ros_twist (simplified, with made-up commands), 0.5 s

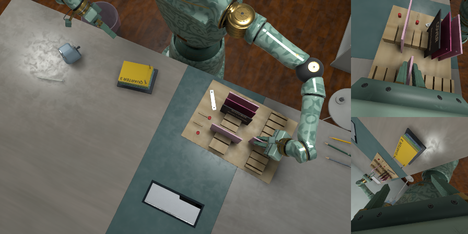R 415 -189 986, -12 62 -77, -28 -77 -57, 110. L 407 565 842, 5 -61 -79, -100 -10 1, 14. Base. Camera 765 429 1991, -20 -17 -96, -59 81 -2

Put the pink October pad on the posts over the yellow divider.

right_twist: {linear: {x: 0.000, y: 0.000, z: 0.000}, angular: {x: 0.00, y: 0.00, z: 0.00}}
right_gripper: {position: 0.110}
left_twist: {linear: {x: 0.001, y: 0.000, z: 0.049}, angular: {x: 0.00, y: 0.00, z: 0.00}}
left_gripper: {position: 0.000}
cmd_vel: {linear: {x: 0.000, y: 0.000}, angular: {z: 0.000}}
